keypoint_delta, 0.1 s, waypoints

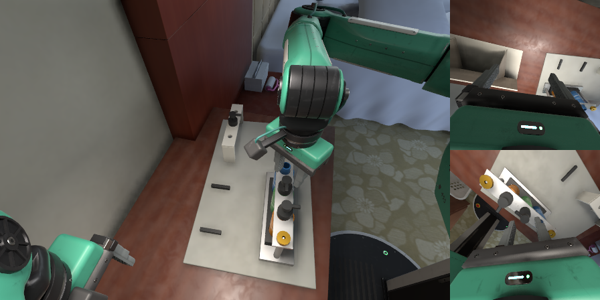R 106 410 261, 1 100 0, -65 1 76, 42. L -191 352 25, 0 100 0, 26 0 97, 110. Camera 1414, -6 78 63, 100 7 0

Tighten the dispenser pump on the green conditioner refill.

R501511501511500512487500484 L500500500500501500500500500
